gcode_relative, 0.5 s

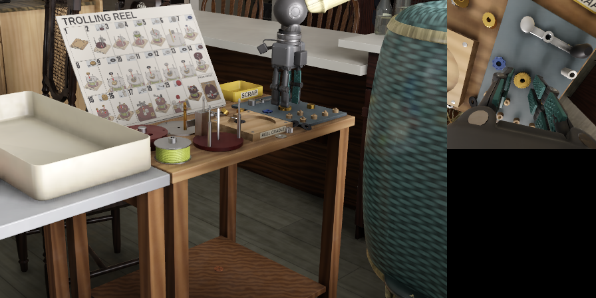R 615 -273 41, 1 0 -100, 4 -100 0, 40. Camera -363 1101 473, 62 -71 -33, -75 -66 1

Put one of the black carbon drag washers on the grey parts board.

G91 G1 X-90.8 Y57.9 Z13.4 A0.1 B0.2 C-11.2 S39.9
